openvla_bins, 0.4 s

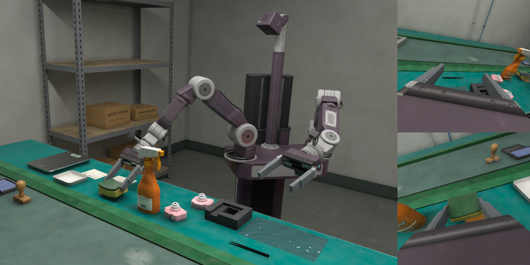R -305 186 1315, -53 71 -47, -79 -20 59, 80. L 234 144 1081, -76 42 -50, -62 -23 75, 110. Camera 1326, 4 -97 -26

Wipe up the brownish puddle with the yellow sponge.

120 139 136 128 128 128 183 128 128 128 128 128 128 254
